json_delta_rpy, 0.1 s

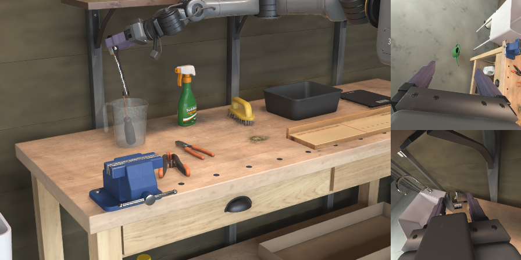R 600 -753 339, 64 -68 -36, -77 -57 -29, 53. L 410 349 364, 56 -15 -81, 3 -98 20, 94. Base. Camera 1374 958 653, -51 -80 -31, -84 54 0

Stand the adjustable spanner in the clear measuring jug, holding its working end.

{"right": {"position": {"x": 0.2, "y": -0.2, "z": -13.4}, "rotation": {"roll": -0.3, "pitch": 0.1, "yaw": 0.3}, "grip": 0.46}}
